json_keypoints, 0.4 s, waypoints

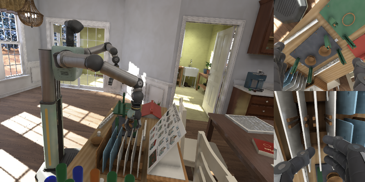R 574 -474 196, -7 0 -100, -98 21 7, 15, tips 0 -17 145, 23 15 147, 0 15 147, -23 15 147. L 454 138 361, 9 -13 -99, 86 51 1, 126, tips 0 76 145, 23 -74 147, 0 -74 147, -23 -74 147. Base. Camera 461 -1363 709, 13 95 -27, 99 -11 9
{"right": {"points": [582.3, -474.2, 315.2, 591.2, -477.4, 194.3, 557.0, -470.0, 196.7], "thumb": [0.0, -17.3, 144.8], "index": [23.0, 15.4, 146.6], "middle": [0.0, 15.5, 146.6], "ring": [-23.0, 15.5, 146.6]}, "left": {"points": [443.1, 153.9, 479.5, 516.4, 175.5, 361.6, 391.1, 100.5, 360.5], "thumb": [0.0, 75.7, 144.9], "index": [23.0, -73.7, 146.9], "middle": [0.0, -74.2, 146.8], "ring": [-23.0, -73.7, 147.0]}, "base": [0.0, 0.0, 0.000]}

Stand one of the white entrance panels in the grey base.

{"right": {"points": [577.2, -477.2, 266.3, 586.6, -479.3, 145.4, 552.2, -471.9, 147.8], "thumb": [0.0, -16.7, 144.3], "index": [23.0, 15.8, 146.7], "middle": [0.0, 15.8, 146.7], "ring": [-23.0, 15.8, 146.7]}, "left": {"points": [443.6, 153.7, 479.4, 516.8, 175.3, 361.5, 391.5, 100.3, 360.3], "thumb": [0.0, 75.7, 145.2], "index": [23.0, -73.1, 147.0], "middle": [0.0, -74.1, 146.8], "ring": [-23.0, -73.2, 147.1]}}
